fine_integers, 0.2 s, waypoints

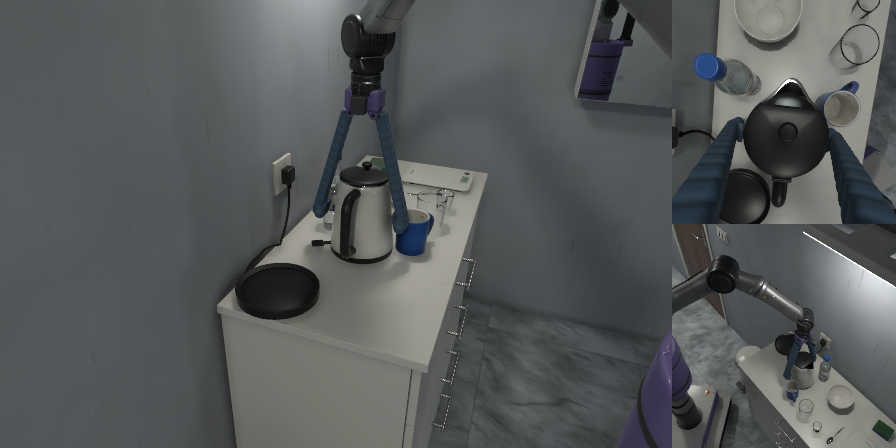R 89 -820 98, 1 1 -100, -70 71 1, 175. Camera 559 97 630, -36 -81 -47, -92 40 2
8924,-82029,9814,-11864,28969,177,17454

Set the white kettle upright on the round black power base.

8938,-82034,9301,-11876,28992,75,17454
